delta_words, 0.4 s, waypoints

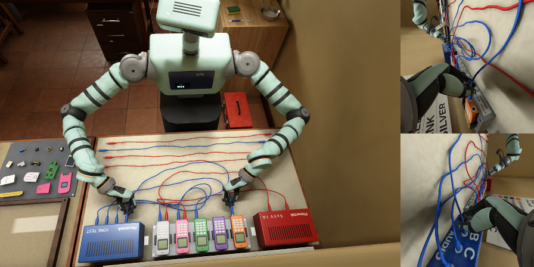R -240 844 159, 6 73 -68, 100 -1 8, 1, tips 13 30 105, 20 42 106, 6 46 106. L 151 843 192, 5 73 -68, 100 0 8, 0, tips 13 -33 105, 20 -43 106, 6 -46 106. Base. Camera 892, 3 86 51, 100 -4 0

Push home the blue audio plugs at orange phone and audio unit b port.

R near 4 close 1t501515495i498495498m499494497 L right 1 near 4t501485495i498508498m499509497 B500500500
